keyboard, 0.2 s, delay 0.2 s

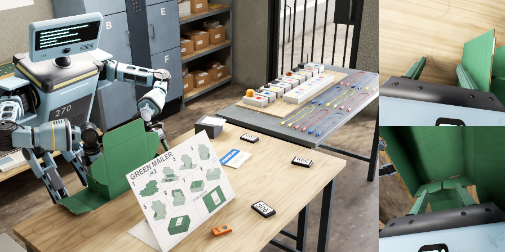R -435 938 1484, -1 100 0, 72 0 -69, 65. L -181 1004 1754, 44 81 -38, -68 2 -74, 76. Base. Camera 1021, -2 44 90, 100 5 0

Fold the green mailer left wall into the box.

L> a4 r15 s6 k3 j4 z3
